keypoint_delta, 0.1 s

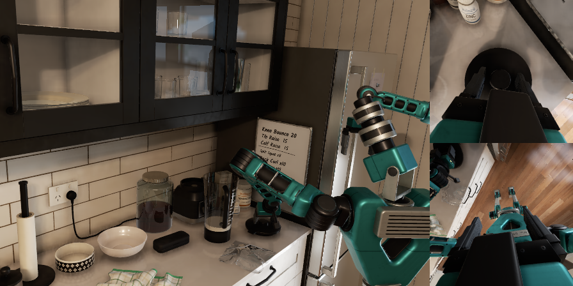R 543 341 1343, 0 100 0, 100 0 9, 94. L 261 737 1560, -6 79 61, 100 0 9, 67. Camera 781, 1 25 97, 100 -6 0

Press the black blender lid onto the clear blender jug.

R500500500 L500500500460500496540500504
